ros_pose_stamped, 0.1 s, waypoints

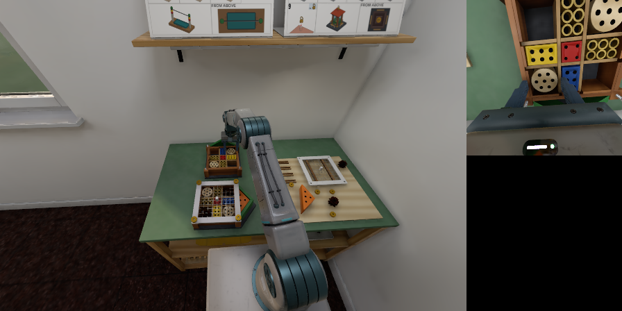R 727 105 83, 0 0 -100, 2 100 0, 62. Base. Camera 4 144 772, 69 -5 -72, -7 -100 0
pose: {position: {x: 0.7267, y: 0.1047, z: 0.0835}, orientation: {x: -0.011, y: -1.000, z: 0.001, w: 0.002}}
gripper: {position: 0.0618}
base: {forward: 0.0000, left: 0.0000, turn_left: 0.000}

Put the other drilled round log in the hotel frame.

pose: {position: {x: 0.7266, y: 0.1047, z: 0.0839}, orientation: {x: -0.011, y: -1.000, z: 0.001, w: 0.002}}
base: {forward: 0.0005, left: 0.0000, turn_left: -0.001}
